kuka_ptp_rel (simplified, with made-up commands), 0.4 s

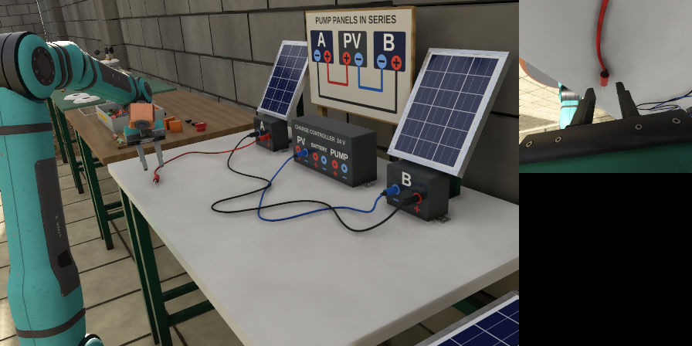R joints -55 6 105 -16 100 154, 409 397 47, -7 -57 -82, 99 -12 0, 35. Camera 116 -856 459, 42 84 -35, 87 -48 -10

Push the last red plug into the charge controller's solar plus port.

PTP_REL {A1 0.17, A2 0.26, A3 1.83, A4 -0.02, A5 -2.05, A6 0.43}
